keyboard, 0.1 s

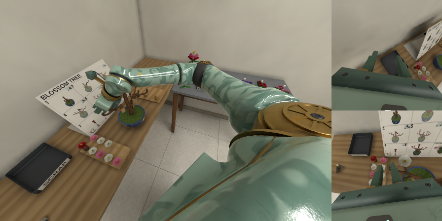R -287 352 325, -68 73 7, 10 0 99, 21. L -670 249 52, -32 67 67, 90 0 43, 50. Base. Head -40 48. Camera 591, 0 75 67, 100 0 0

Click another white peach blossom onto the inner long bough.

R> d4 f11 s20 q3 z16
